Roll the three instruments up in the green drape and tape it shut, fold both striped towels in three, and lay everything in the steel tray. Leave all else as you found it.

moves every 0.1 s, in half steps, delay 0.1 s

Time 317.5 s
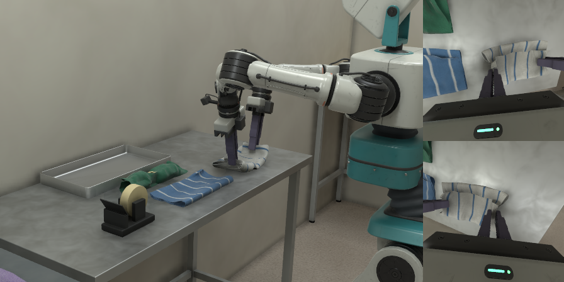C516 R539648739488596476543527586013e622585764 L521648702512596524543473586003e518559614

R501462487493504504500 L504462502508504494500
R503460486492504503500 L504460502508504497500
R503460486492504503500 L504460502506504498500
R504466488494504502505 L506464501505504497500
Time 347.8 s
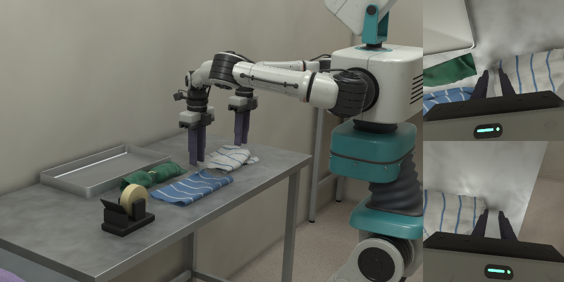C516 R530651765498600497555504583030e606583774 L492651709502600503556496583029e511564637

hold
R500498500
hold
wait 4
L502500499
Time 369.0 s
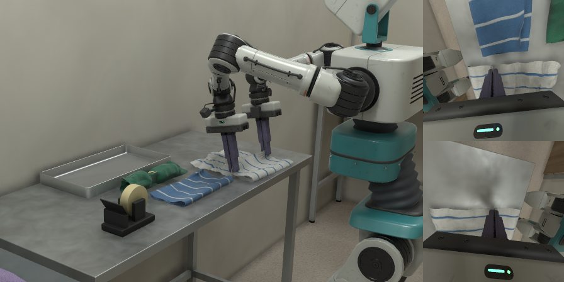C516 R551652736516598485581478446002e608572776 L522652691519598491419521554003e511552630

hold
hold
R497502502502500503524 L497500502503500505523
R491504504505500508500 L492502505505500508500
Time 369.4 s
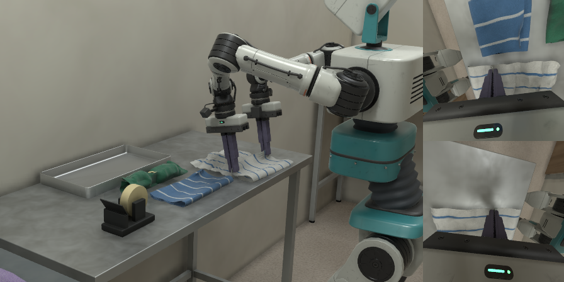C516 R551652737515598486581480445002e608572776 L522652692519598492419520554003e511552630

R490502507507500510500 L490504507507500510500
R491502508505500508500 L490504507505500508500
R490504507505500508500 L491502508505500508500
R490504507507500510500 L488502508507500510500
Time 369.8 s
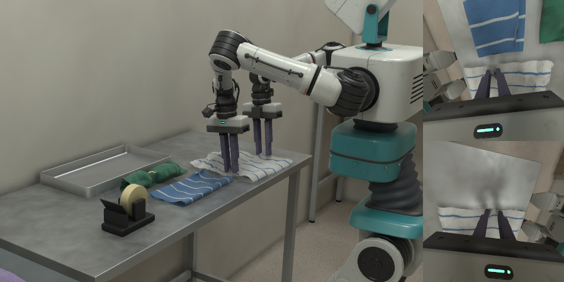C516 R548652738508599490582488445026e609571777 L520653693512599496417512555025e512550630

R490502507507500510500 L487502509507500510500
R488502508505500508500 L487502509505500508500
R485502510504500507500 L487504509504500507500
R485502510503500505500 L485504510503500505500
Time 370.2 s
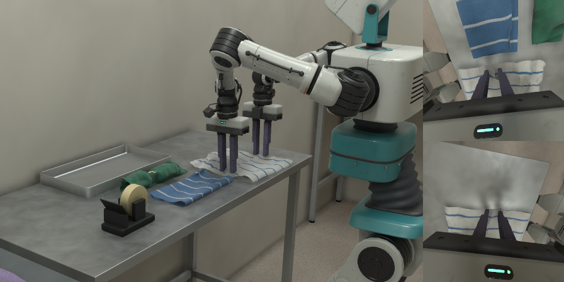C516 R546653740501600495583496444026e610571778 L517653695505600501417504555026e512548629

R485502510502500503500 L485502510502500503500
R485502510502500503500 L483500511502500503500
R485498510 L483498511
R483492511 L484492513
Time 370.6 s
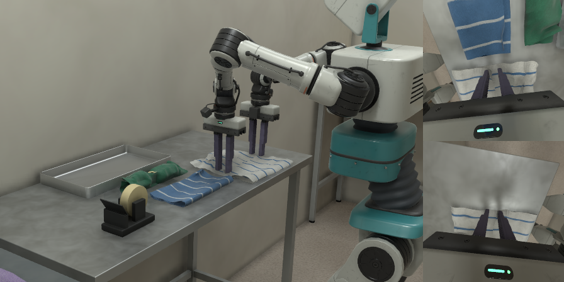C516 R543653742499600496583499444026e610571777 L513653697502600502417501555026e512548630

R484482508 L486484511
R485478507 L488478508
R492484505 L492484505501500502500
hold
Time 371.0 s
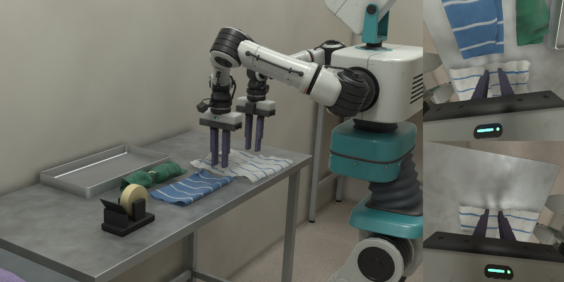C516 R539650744498600497583500444026e608570776 L510650699502600503417500555026e513548631

L500500500
hold
R498500501501500502518 L497498502500500500518
R482492509 L482492512
R464486518 L465486523501500502500
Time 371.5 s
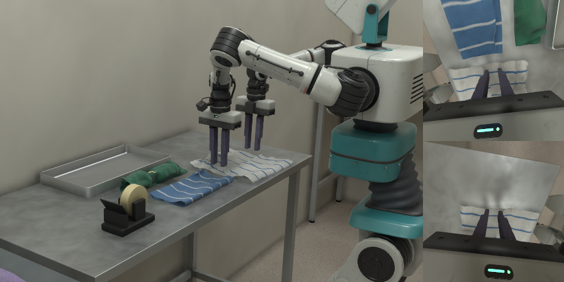C516 R539649744498600497583500444026e608570776 L509649700502600503417500556026e513548631

R455486522501500502500 L458488527
R453490523 L456492528
R453496523501500502500 L455496529501500502500
R454502525502500503500 L455500529502500503500
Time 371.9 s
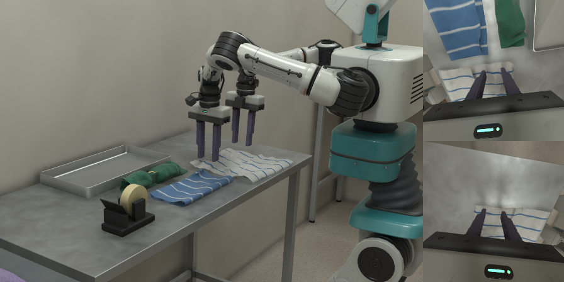C516 R529646749497600497583501444044e603569773 L500647706501600503417499556044e513551635

R456506524 L459504529
R462508522 L464508526502500503500
R470508517 L473510517
R479506511502500503500 L480506513
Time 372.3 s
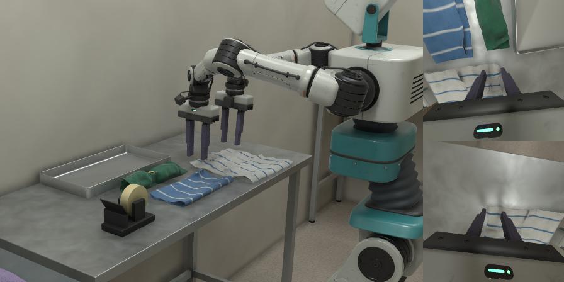C516 R520648754496600498583502444044e597571768 L491648712499600504417497556044e514556641

L490504507
hold
hold
R498500501
